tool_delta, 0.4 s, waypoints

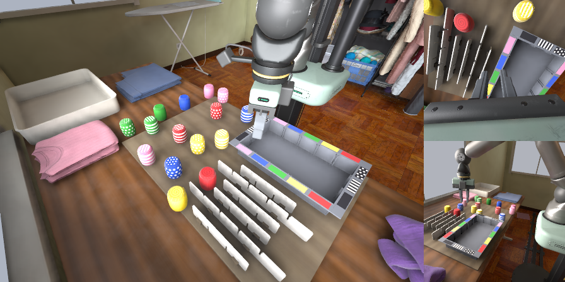R 102 272 327, 0 100 0, 34 0 94, 22. Camera 450, -1 69 73, 100 1 0

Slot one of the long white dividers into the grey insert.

R472433563500500550500
